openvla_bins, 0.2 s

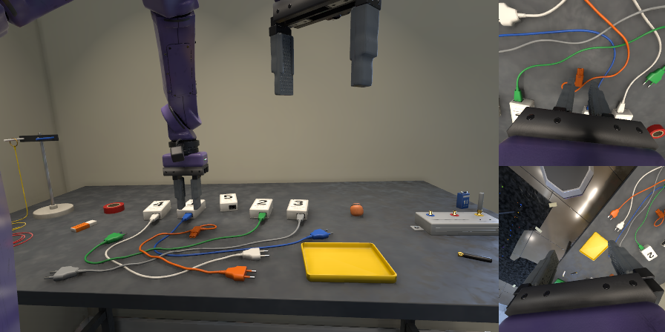R 81 -101 314, 4 98 18, -68 -11 73, 94. L -146 90 643, 4 98 17, -99 2 12, 28. Camera 287, -4 -98 -18

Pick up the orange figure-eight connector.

128 128 128 128 128 128 255 129 142 131 129 124 127 76
